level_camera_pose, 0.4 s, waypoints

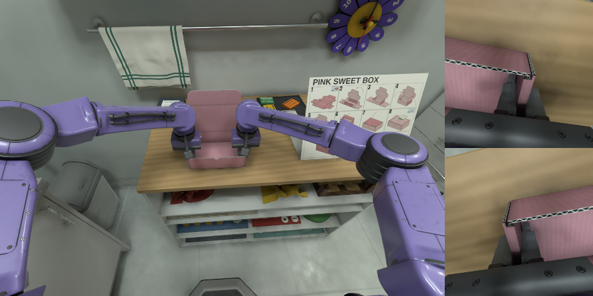R 78 565 452, 0 100 5, -100 0 -5, 13. L -121 565 442, 0 100 6, -100 0 -5, 13. Base. Camera 1441, 0 76 65, 100 0 0
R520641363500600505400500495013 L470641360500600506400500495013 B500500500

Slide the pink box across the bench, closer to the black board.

R519642363500600505400500495009 L470642361500600505400500494010 B600500500
